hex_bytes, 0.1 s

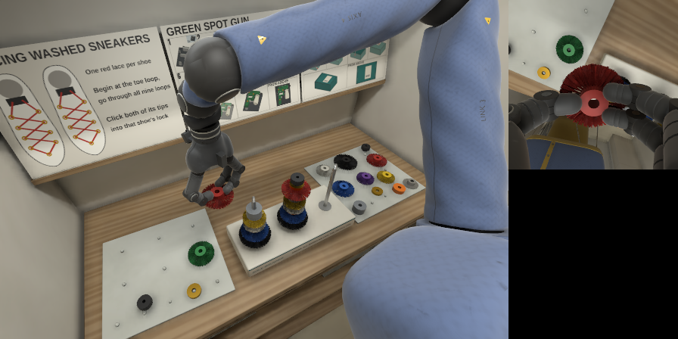R -105 476 424, -1 100 0, 69 0 72, 22, tips 0 -24 158, 15 20 160, -15 21 161. Base. Camera 1542, -2 68 73, 100 2 0

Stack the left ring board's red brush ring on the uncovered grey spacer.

74D8C67F1800800800F47800800800800800800800800800800800800
